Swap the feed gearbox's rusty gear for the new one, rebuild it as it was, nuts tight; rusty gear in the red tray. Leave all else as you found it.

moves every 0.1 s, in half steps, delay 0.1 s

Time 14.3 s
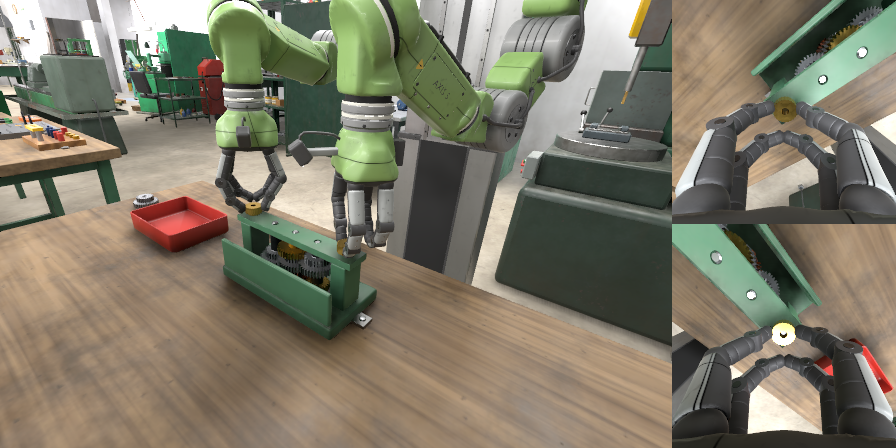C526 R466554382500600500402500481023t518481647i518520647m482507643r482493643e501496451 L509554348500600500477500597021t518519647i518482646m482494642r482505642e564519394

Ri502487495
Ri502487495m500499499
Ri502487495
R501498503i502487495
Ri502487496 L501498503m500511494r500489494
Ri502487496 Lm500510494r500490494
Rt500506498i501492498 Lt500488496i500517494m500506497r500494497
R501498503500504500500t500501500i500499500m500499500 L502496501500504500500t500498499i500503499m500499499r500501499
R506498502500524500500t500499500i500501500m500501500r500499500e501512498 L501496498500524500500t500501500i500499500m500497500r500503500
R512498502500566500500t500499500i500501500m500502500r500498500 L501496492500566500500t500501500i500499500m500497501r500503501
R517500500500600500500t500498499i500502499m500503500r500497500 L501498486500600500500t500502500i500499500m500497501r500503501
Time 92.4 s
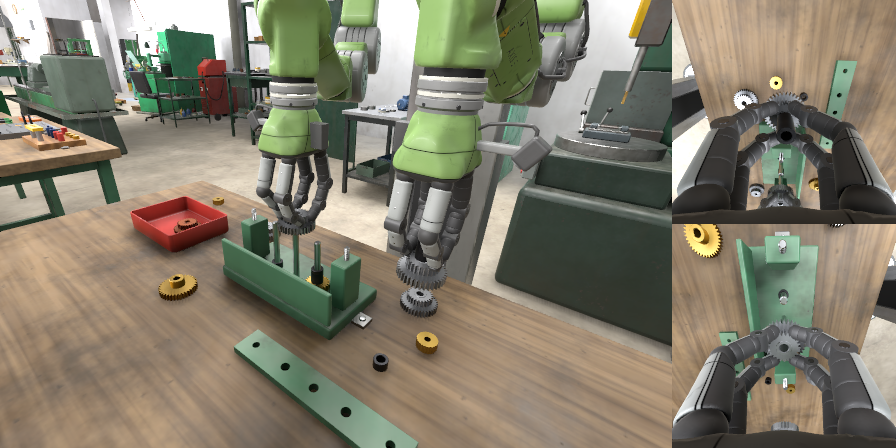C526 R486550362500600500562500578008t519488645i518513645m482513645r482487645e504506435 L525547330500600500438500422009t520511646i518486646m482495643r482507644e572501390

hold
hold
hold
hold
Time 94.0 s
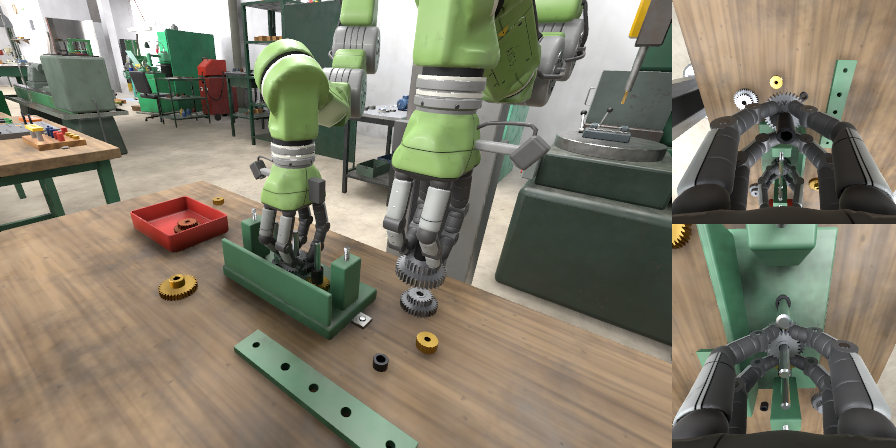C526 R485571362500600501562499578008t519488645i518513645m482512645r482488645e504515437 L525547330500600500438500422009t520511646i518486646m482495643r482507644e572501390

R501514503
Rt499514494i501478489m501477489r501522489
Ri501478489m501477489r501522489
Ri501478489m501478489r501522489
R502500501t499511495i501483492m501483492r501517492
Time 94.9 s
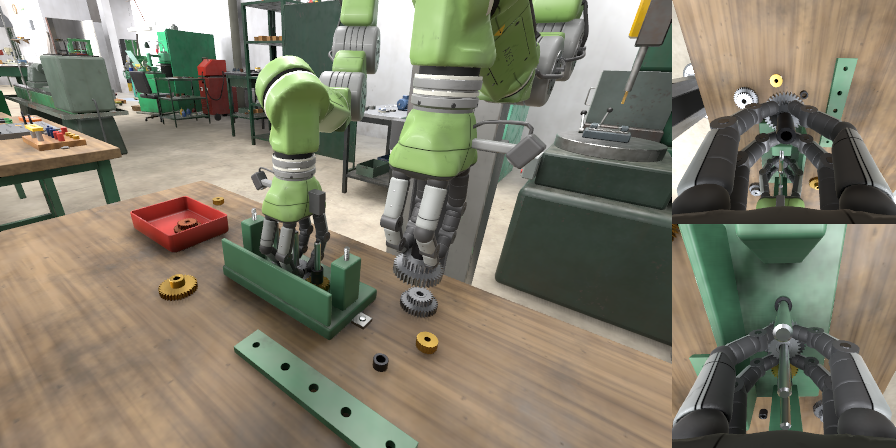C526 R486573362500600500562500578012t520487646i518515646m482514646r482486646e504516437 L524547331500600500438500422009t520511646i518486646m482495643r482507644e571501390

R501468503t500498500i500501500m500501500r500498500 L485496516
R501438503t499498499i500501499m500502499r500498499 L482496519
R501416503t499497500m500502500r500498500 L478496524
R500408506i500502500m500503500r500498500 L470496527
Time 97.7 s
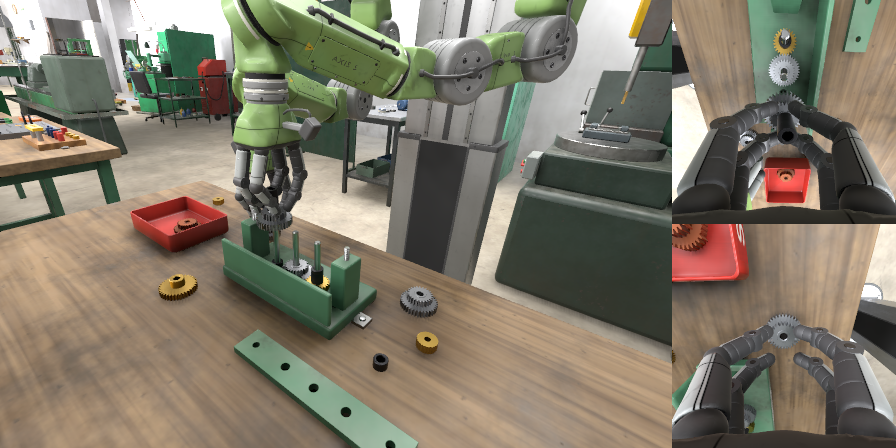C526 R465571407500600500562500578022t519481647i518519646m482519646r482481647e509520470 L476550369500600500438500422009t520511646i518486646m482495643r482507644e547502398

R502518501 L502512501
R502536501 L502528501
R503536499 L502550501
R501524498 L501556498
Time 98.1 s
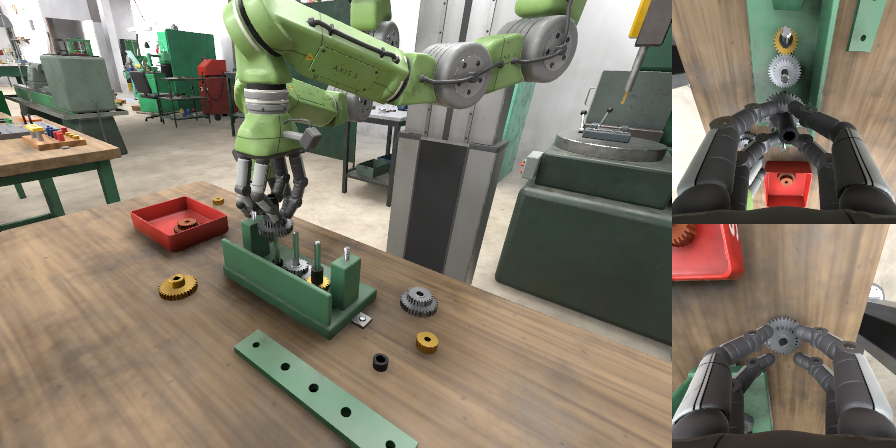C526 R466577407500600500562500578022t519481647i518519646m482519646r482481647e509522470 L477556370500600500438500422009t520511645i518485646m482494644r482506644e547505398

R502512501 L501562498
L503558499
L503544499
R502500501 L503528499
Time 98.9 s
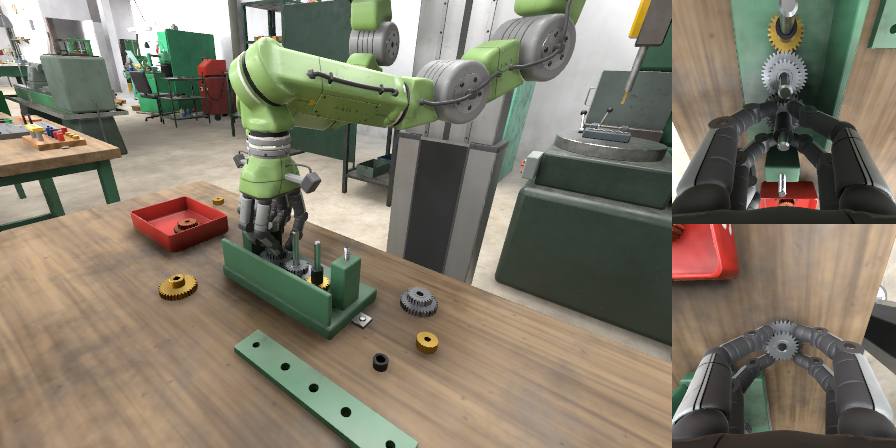C526 R466578407500600500562500578022t519481647i518519646m482519646r482481647e509522470 L476568370500600499438499422009t520510645i518485646m482494644r482506643e548509398

Li500519492r500490495
Lt498489495i500522491m500513494r500488494
Lt498488494i500524489m500515492r500486492
R499502497
Rr500499500
Lt498487494i500525489m500516492r500485492
hold
Rt499499500
Rt500505500i500496500m500496500r500504500 L503514499t499489494i500523490m500514493r500487493
L503508499t499497498i500513495m500504498r500497498
Rt500505500m500496500r500504500 L503504499t499506501i500501499m500491502r500509502
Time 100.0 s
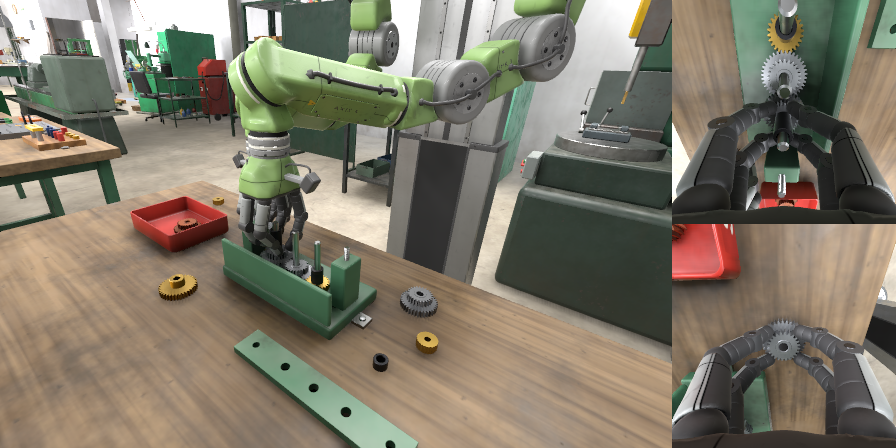C526 R466578407500600500562500578018t518483647i518517646m482517646r482482646e509522470 L476568370500600499438500422009t520510645i518485646m482494643r482505643e547509398

Rt499500500i500501500m500501500r500505500 L503500499t499509502i500496501m500487504r500514504
Rt500506498i500491497m500491497r500508497 L503484499t499510502i500495501m500485504r500512503
Rt500512494i500481492m500481492r500517492 L504460500t499506501
Rt500518491i500473487m500473487r500523488 L504436501t499502500i500498500m500497500
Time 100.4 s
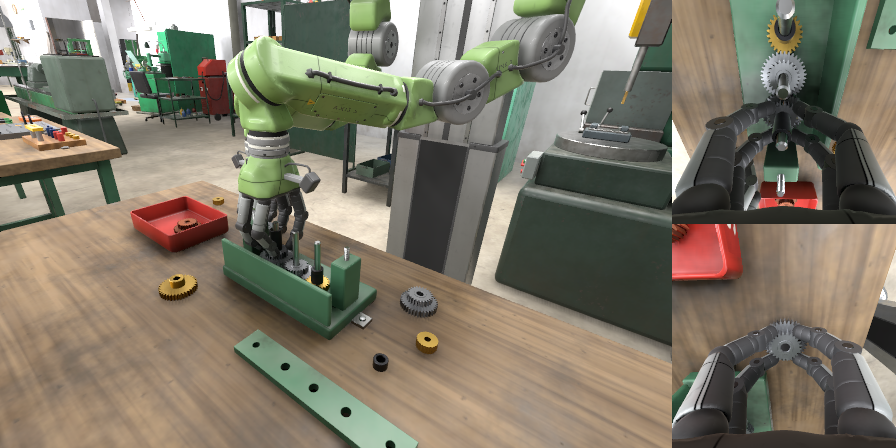C526 R465578407500600500562500578014t518486646i518516646m482516646r482487646e509522470 L476566369500600500438500422022t519519646i518481647m482481647r482518646e548508398

R501498503t500516492i500476488m500476488 L504424501
R502496501i500477489m500478489 L518432498t500499500m500501500
R502494501e499502497 L543456489i500501500e526480499
R503490499 L567480481
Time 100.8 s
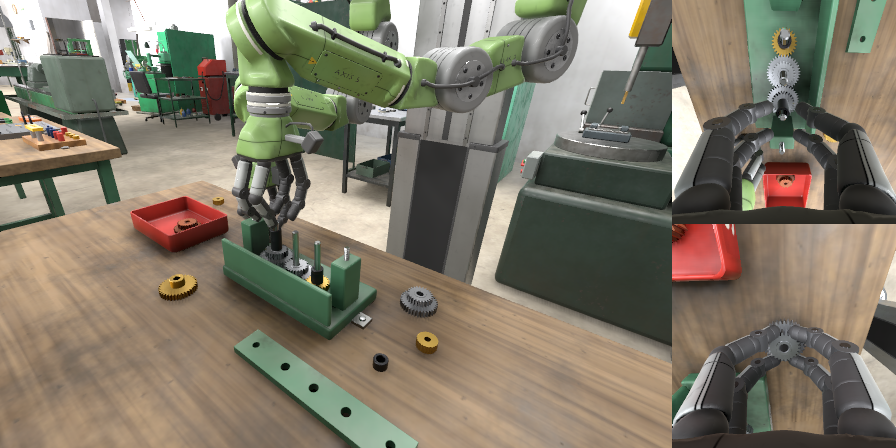C526 R465579407500600500562500578008t520489645i518513645m482512645r482488645e509522470 L479552369499600499438499422024t518520646i518480646m482480647r482519647e551503398

R503484499 L587494474
R503470499 L599500472
R503446499 L599500472
R505424493 L599502472
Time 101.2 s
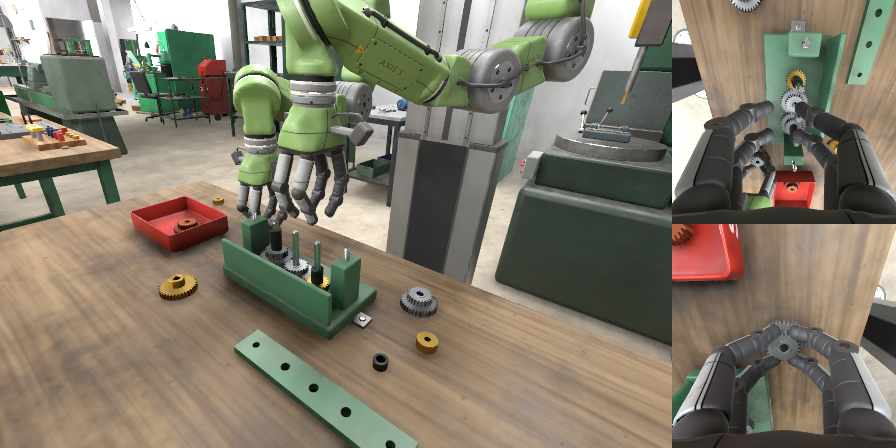C526 R465574407500600500562500578007t520489645i518513645m482512645r482488645e509521469 L498550363499600500438499422022t518519646i518481646m482480647r482519647e565506400

R508408484 L599506472
R515408467 L597516471
R524420449 L593526472
R534438429 L585540475
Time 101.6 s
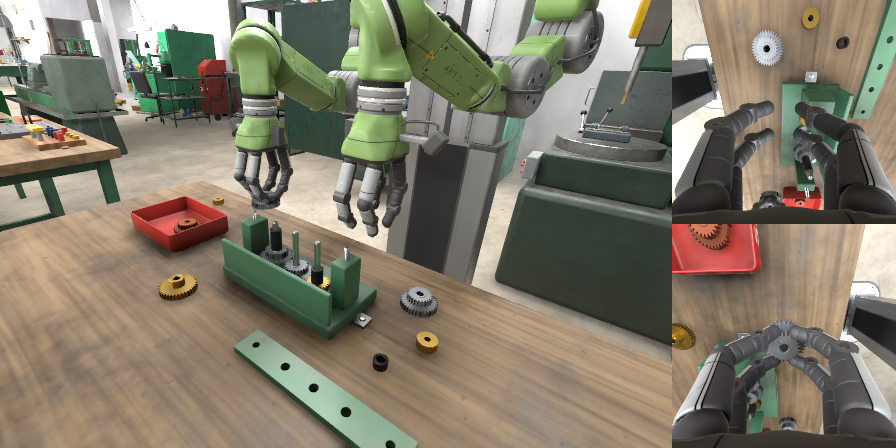C526 R468555401500600500562500578007t520489645i518513645m482512645r482488645e506513463 L519552357499600500438499422022t518519646i518481646m482480647r482519647e579508404

R540456415 L571554478
R543472407500502500500 L551562485
R544484403 L533566491
R544494403 L519554496
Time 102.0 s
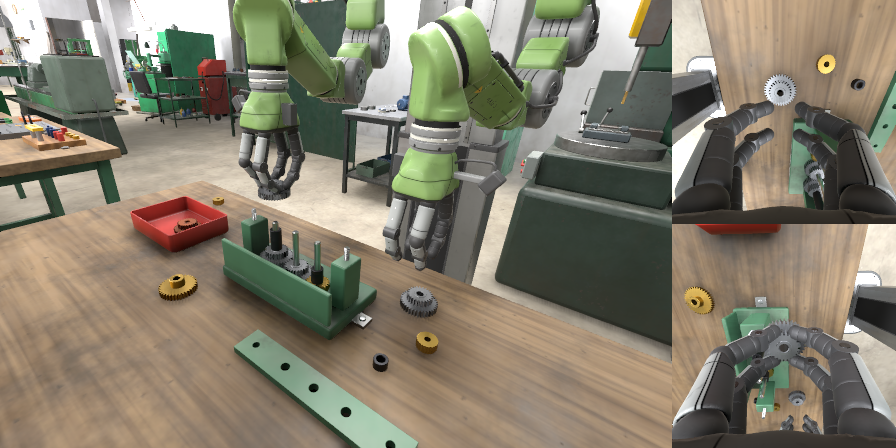C526 R476547382500600501563499578007t520489645i518513645m482512645r482488645e503508448 L532564352500600500438500422022t518519646i518481646m482480647r482519647e585514408

R544498403 L506532500
R537506422 L501514503
R524516454 L501504503
R512518481
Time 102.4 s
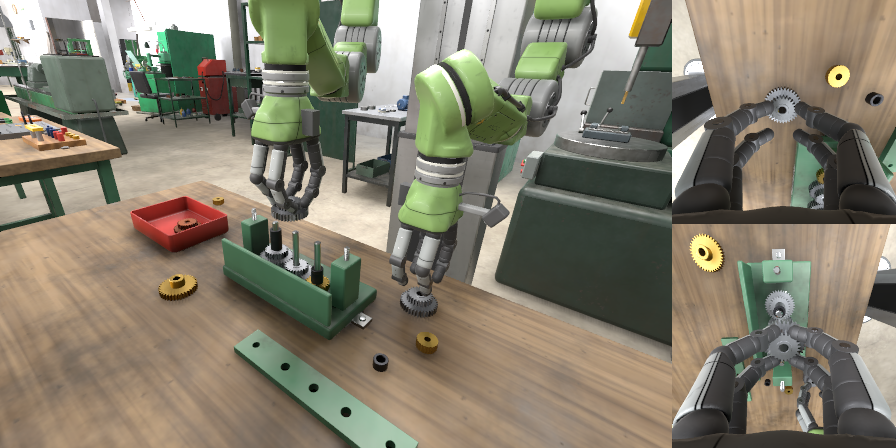C526 R484548363500600501563499578007t520489645i518513645m482512645r482488645e503507434 L533571352500600500438500422022t518519646i518481646m482480647r482519647e585516409

R503508497 L500498504
R499500504
hold
hold
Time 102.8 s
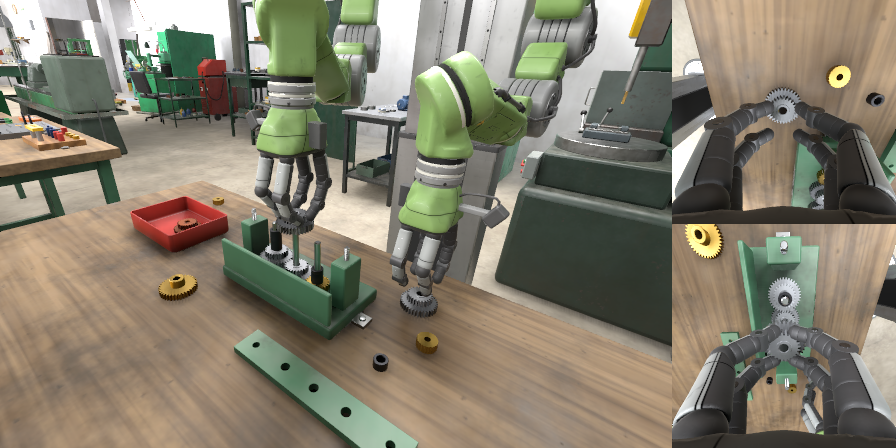C526 R485550362500600500563500578007t520489645i518513645m482512645r482488645e503508434 L534571352500600500438500422022t518519646i518481646m482480647r482519647e585516409

hold
hold
R500496504
R502496505
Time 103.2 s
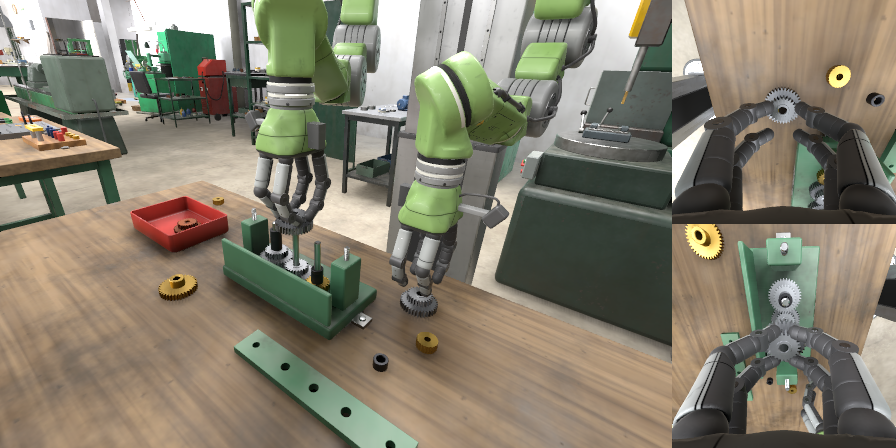C526 R485551362500600500563500578007t520489645i518513645m482512645r482488645e503508434 L534571352500600500438500422022t518519646i518481646m482480647r482519647e585516409

hold
hold
hold
R499510502 L504518501
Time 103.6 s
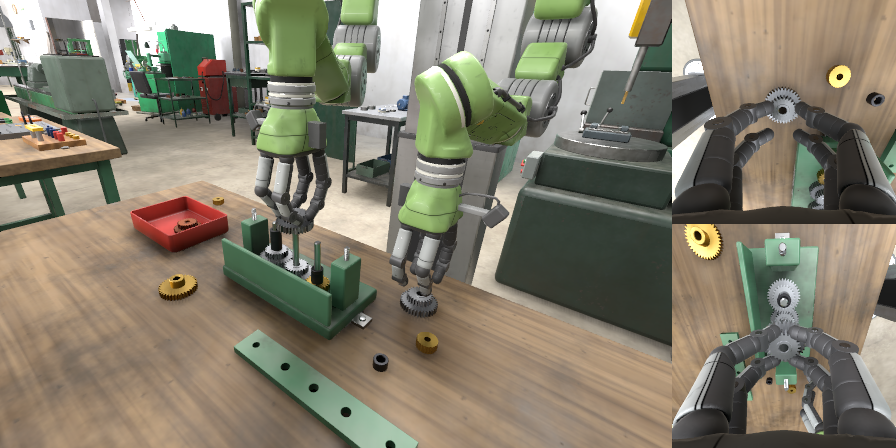C526 R485550362500600500563500578007t520489645i518513645m482512645r482488645e503508434 L534571352500600500438500422022t518519646i518481646m482480647r482519647e585516409

R501524503 L506536500
R501536503 L504534500
R501546503 L502524501
R501566503 L500514500
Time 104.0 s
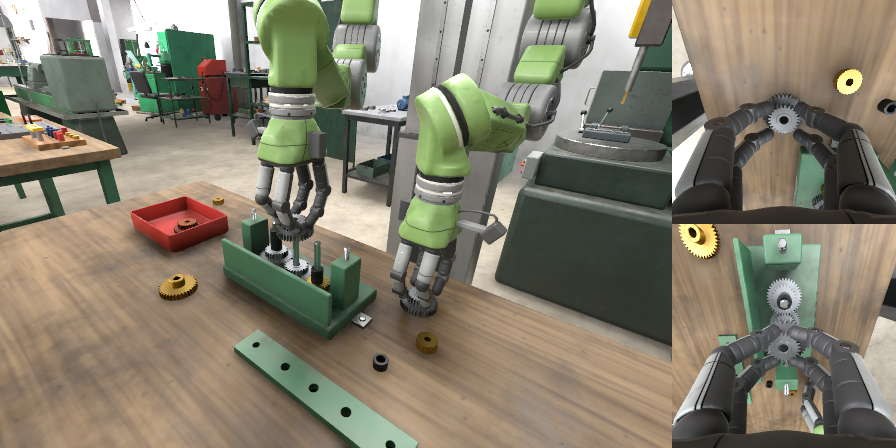C526 R486557363500600500563500578007t520489645i518512644m482511644r482488645e504512435 L534578352500600500438500422022t518519646i518481646m482480647r482519647e586518409

R501558498
R500538500 L502500501
R499520502
R499508502
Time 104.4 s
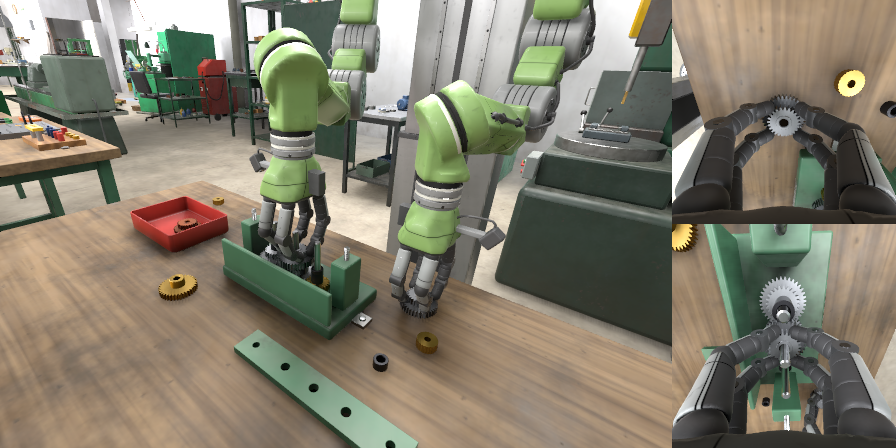C526 R485567362500600500563499578007t520490644i518513645m482512644r482489645e504515436 L534578352500600500438500422022t518519646i518481646m482481647r482519646e586518409

R500502500
Lm500499500
Li500499500
R500498500t499513494i500479490m500480490r500520490 Lt500497500i500502500m500502500r500498500
Rt499505497i500488494m500489495r500511495 Lt500495500i500504500m500504500r500495500
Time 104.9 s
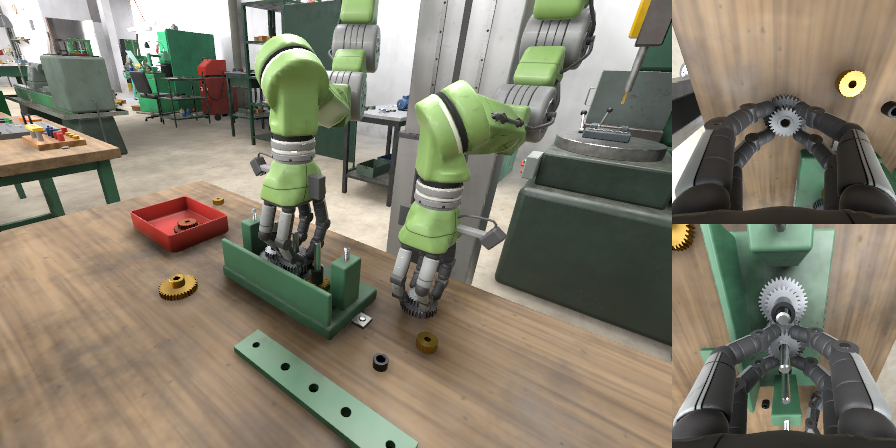C526 R485568362500600500563500578007t520490644i518513645m482512644r482489645e504516436 L534578352500600500438500422022t518519647i518481646m482481646r482519646e586518409

R500496500t499489501i500506500m500507500r500493500 Lt501500500m500505500
Rt499479502i500518502m500519502r500480502 Lt500501500i500505500m500505500r500495500
R500490500t499478502i500520502m500521502r500478502 Lt500496499i500504499m500504499r500496499
R501466503t499486501i500516501m500517502 Lt500488496i500514494m500513494r500486494
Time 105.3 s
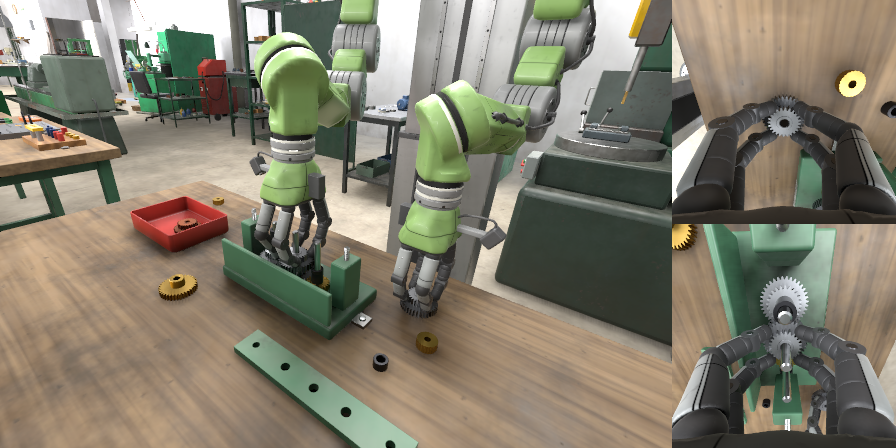C526 R485567362500600500563500578040t519471646i518527647m482527646r482473646e504515436 L534578352500600500438500422017t519517647i518485647m482485647r482515647e586518409

R500440504t499495500i500506500m500507500r500493500 Lt500482493i500522489m500522489r500477489
R497430503t499500500 Lt500483492i500524488m500524488r500476488
R487432501i500499500m500499500 L501496503
R453454499 L499494502m500522489
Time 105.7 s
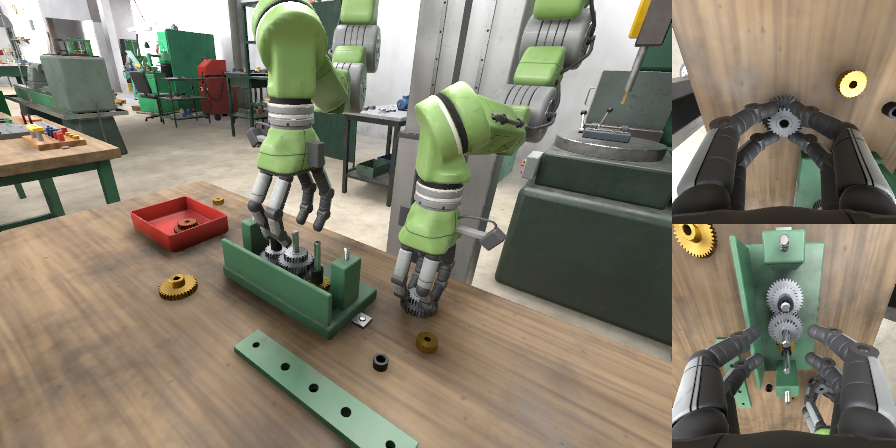C526 R484553362500600500563500578051t518467646i518534647m482534646r482466646e503510434 L535578352500600500438500422010t520513645i518487645m482489645r482512645e586518409

R419480494r500501500 L500492500
R398498492 L500488500
R391510492 L499482502
R393518493 L499464504
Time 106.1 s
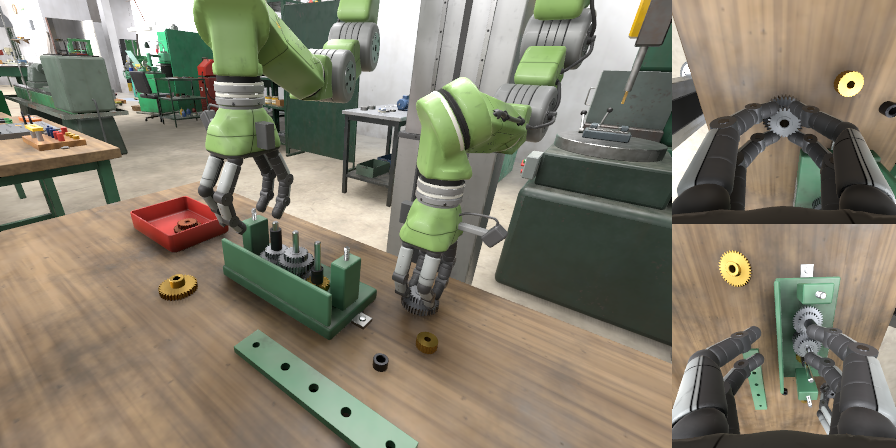C526 R463552360501600501563499578050t518467646i518533647m482533647r482467646e493505429 L534576351500600500438500422010t520513645i518487645m482489645r482512645e586518409

R397528494 L499440504
R409542497 L495420502
R424554496 L484408502
R448564497 L468412505
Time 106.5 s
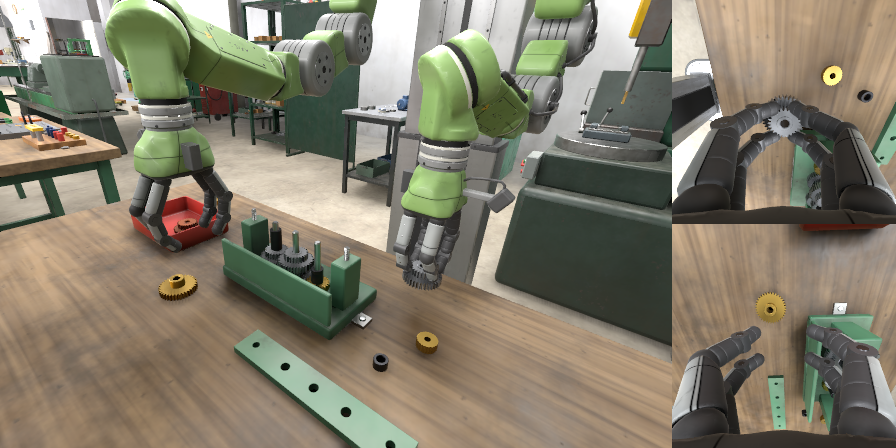C526 R443561358501600501563499578050t518467646i518533647m482533647r482467646e483502424 L533561352500600499438499422009t520512645i518488645m482489645r482512645e585512408

R468568498 L452422507
R485552501 L435440507
R497528501 L421458510
R504510501 L412474511
